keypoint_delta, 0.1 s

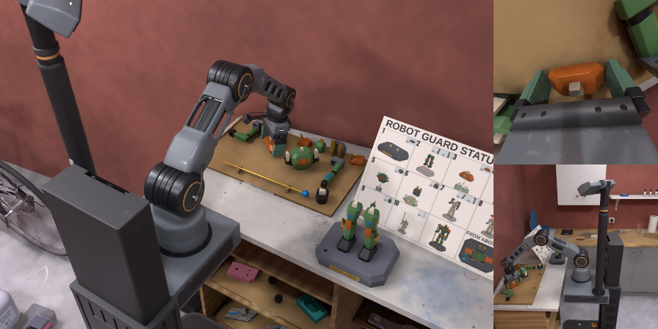R 43 1095 1413, -16 98 -5, -32 0 95, 94. Base. Camera 1121, -2 64 77, 100 4 0

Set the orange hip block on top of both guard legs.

R500500500493500522507500478 B500500500
